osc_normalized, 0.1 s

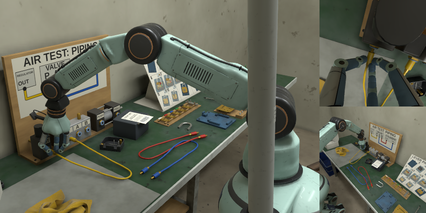R 639 188 57, 15 0 -99, -19 -98 -3, 6, tips 0 -23 145, 5 1 147, -5 0 146. Base. Camera -247 815 676, 53 -75 -40, -81 -58 2

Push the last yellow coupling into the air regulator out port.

[0.014, 0.003, -0.001, 0.000, 0.000, 0.000, 0.70, 0.000, 0.000, 0.000, 0.000, 0.000, 0.000, 0.000, 0.000, 0.000, -0.002, 0.000, 0.000]
